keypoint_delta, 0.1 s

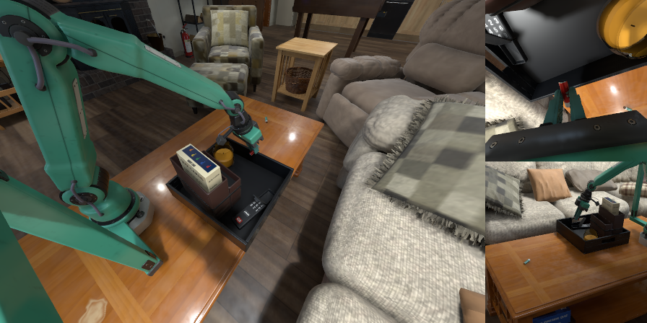R 43 433 446, 33 93 15, -64 10 76, 13. Camera 584, 0 75 66, 100 0 0

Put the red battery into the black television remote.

R550501457450514485466510466
